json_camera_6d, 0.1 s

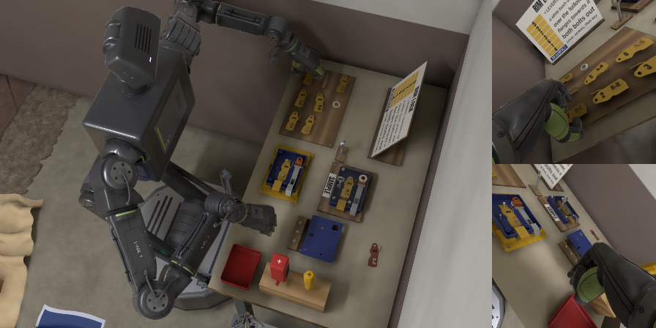R 49 175 1791, 7 47 88, 99 -11 -2, 0, tips 21 44 80, 18 47 124, 6 44 74, -10 40 66, -22 39 60. L 209 -294 2096, 10 47 88, -94 -25 25, 20, tips 17 -23 106, 17 -71 108, 6 -43 74, -10 -40 66, -21 -39 60. Base. Camera 1755, -7 -47 -88
{"right": {"position": [0.049, 0.175, 1.791], "rotation": [-0.083, -0.876, 0.476, 0.994, -0.105, -0.020], "gripper": 0.000, "thumb": [0.021, 0.044, 0.080], "index": [0.018, 0.047, 0.124], "middle": [0.006, 0.044, 0.074], "ring": [-0.010, 0.040, 0.066], "little": [-0.022, 0.039, 0.060]}, "left": {"position": [0.209, -0.294, 2.096], "rotation": [-0.337, 0.845, -0.416, -0.936, -0.252, 0.246], "gripper": 0.020, "thumb": [0.017, -0.023, 0.106], "index": [0.017, -0.071, 0.108], "middle": [0.006, -0.043, 0.074], "ring": [-0.010, -0.040, 0.066], "little": [-0.021, -0.039, 0.060]}, "base": [0.000, 0.000, 0.000]}

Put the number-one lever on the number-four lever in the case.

{"right": {"position": [0.049, 0.175, 1.791], "rotation": [-0.083, -0.876, 0.475, 0.994, -0.105, -0.020], "gripper": 0.000, "thumb": [0.021, 0.044, 0.080], "index": [0.018, 0.048, 0.125], "middle": [0.006, 0.044, 0.074], "ring": [-0.010, 0.040, 0.067], "little": [-0.022, 0.039, 0.060]}, "left": {"position": [0.210, -0.291, 2.101], "rotation": [-0.336, 0.846, -0.414, -0.937, -0.256, 0.238], "gripper": 0.020, "thumb": [0.017, -0.023, 0.106], "index": [0.017, -0.071, 0.108], "middle": [0.006, -0.043, 0.074], "ring": [-0.010, -0.040, 0.066], "little": [-0.021, -0.039, 0.060]}, "base": [0.000, 0.000, 0.000]}
